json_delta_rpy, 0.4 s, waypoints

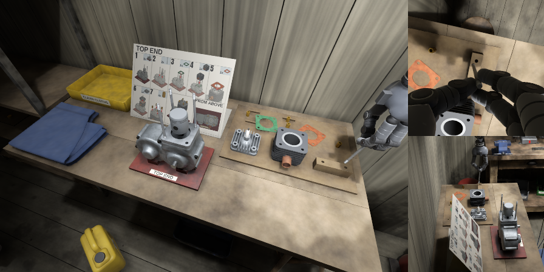R 599 -358 181, 0 0 -100, -100 -2 0, 0, tips 0 -9 175, 15 11 178, -15 3 176. Base. Camera 133 10 606, 66 15 -73, 21 -98 -1

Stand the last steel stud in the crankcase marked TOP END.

{"arm": {"position": {"x": -17.9, "y": 76.9, "z": 37.6}, "rotation": {"roll": -0.5, "pitch": 0.3, "yaw": 24.8}, "thumb": {"thumb_x": 0.0, "thumb_y": 8.6, "thumb_z": -3.8}, "index": {"index_x": 0.0, "index_y": -10.7, "index_z": -4.2}, "middle": {"middle_x": 0.0, "middle_y": -2.8, "middle_z": -1.3}}, "base": {"forward": 0.0, "left": 0.2, "turn_left": 0.0}}
